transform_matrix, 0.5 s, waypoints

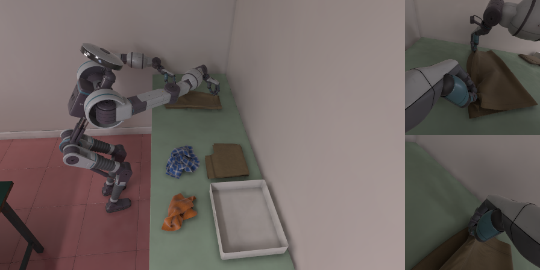R 1004 164 36, -3 -13 -99, 97 -24 0, 0, tips 22 56 150, 30 68 153, 6 68 153. L 688 382 36, -21 -68 -70, -96 29 0, 0, tips 21 -51 152, 29 -67 154, 6 -64 153. Base. Camera 30 -1538 1371, 34 64 -69, 91 -42 6
right matrix: 0.238 0.971 -0.030 1.004 0.962 -0.240 -0.132 0.164 -0.136 0.003 -0.991 0.036; gripper: 0.000; thumb: 0.022 0.056 0.150; index: 0.030 0.068 0.153; middle: 0.006 0.068 0.153
left matrix: -0.198 -0.958 -0.209 0.688 -0.670 0.288 -0.684 0.382 0.715 0.004 -0.699 0.036; gripper: 0.000; thumb: 0.021 -0.051 0.152; index: 0.029 -0.067 0.154; middle: 0.006 -0.064 0.153
base: 0.000 0.000 0.000

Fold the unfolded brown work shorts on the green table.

right matrix: 0.238 0.971 -0.030 1.004 0.962 -0.240 -0.132 0.163 -0.136 0.003 -0.991 0.036; gripper: 0.007; thumb: 0.021 0.045 0.153; index: 0.030 0.071 0.155; middle: 0.006 0.071 0.154
left matrix: -0.198 -0.958 -0.209 0.688 -0.671 0.288 -0.684 0.382 0.715 0.005 -0.699 0.036; gripper: 0.007; thumb: 0.021 -0.045 0.153; index: 0.030 -0.071 0.154; middle: 0.006 -0.072 0.154
